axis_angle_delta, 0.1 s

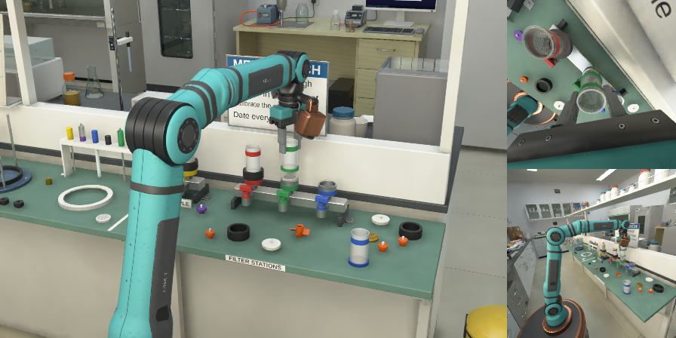R 752 -127 200, 0 0 -100, 85 -53 0, 43. Camera -781 -561 796, 87 31 -38, 33 -94 -1

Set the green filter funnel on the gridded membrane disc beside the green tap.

position: 0.0 0.0 -0.4; gripper: 3.9
